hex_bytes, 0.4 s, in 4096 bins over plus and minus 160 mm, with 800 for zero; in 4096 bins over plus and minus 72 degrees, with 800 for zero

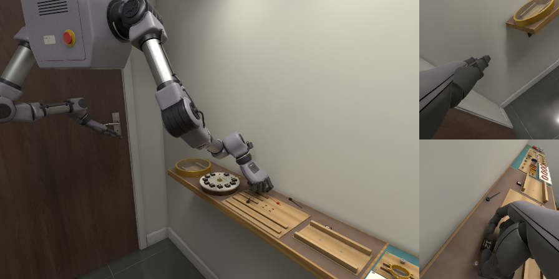R 202 459 852, 11 96 24, 67 11 -73, 16, tips 16 25 108, 23 68 109, 5 43 74, -11 40 66, -27 38 59. L -565 358 1157, 0 100 0, -83 0 -55, 29, tips 56 -104 75, 30 -143 96, 5 -153 102, -20 -145 97, -44 -123 85. Base. Camera 466, 0 28 96, 100 0 0

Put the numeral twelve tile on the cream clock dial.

7E980C84B800800800D62800800800800800800800800800800800800800800800800800800800800800B31800800800800800800800800800800800800800800800800800800
